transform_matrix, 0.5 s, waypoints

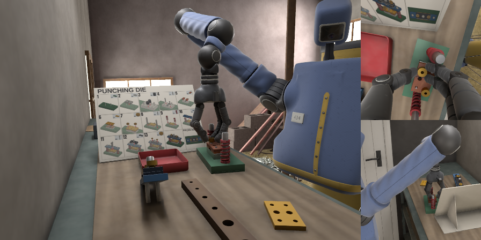R 565 -67 94, 0 1 -100, -100 9 0, 16, tips 0 -20 176, 15 19 177, -15 20 177. Camera 1019 637 281, -43 -89 -15, -90 44 -3
matrix: -0.087 -0.996 -0.001 0.565 -0.996 0.087 0.006 -0.067 -0.006 0.001 -1.000 0.094; gripper: 0.016; thumb: 0.000 -0.020 0.176; index: 0.015 0.019 0.177; middle: -0.015 0.020 0.177

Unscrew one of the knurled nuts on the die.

matrix: -0.856 -0.518 -0.002 0.564 -0.518 0.856 0.001 -0.070 0.001 0.002 -1.000 0.094; gripper: 0.024; thumb: 0.000 -0.024 0.176; index: 0.015 0.024 0.178; middle: -0.015 0.023 0.178
